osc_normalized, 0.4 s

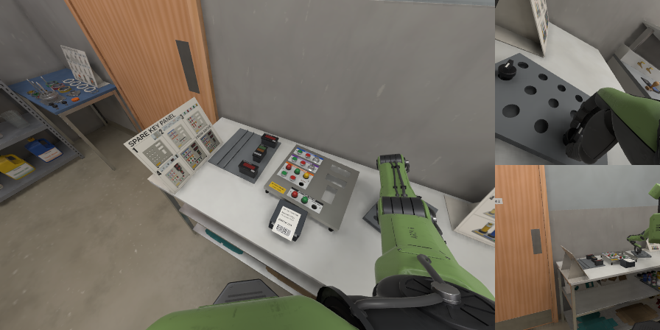R 378 -629 48, 0 0 -100, -91 -42 0, 22, tips 15 26 124, 24 64 125, 6 63 125, -10 41 58. Base. Camera 127 -9 701, 64 -7 -76, -10 -99 0

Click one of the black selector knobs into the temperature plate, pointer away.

[-0.004, 0.004, 0.115, 0.002, 0.021, -0.053, 0.84, 0.000, 0.000, 0.000, 0.000, 0.000, 0.000, 0.000, 0.000, 0.000, 0.000, 0.005, -0.009, 0.000, 0.000, 0.000]
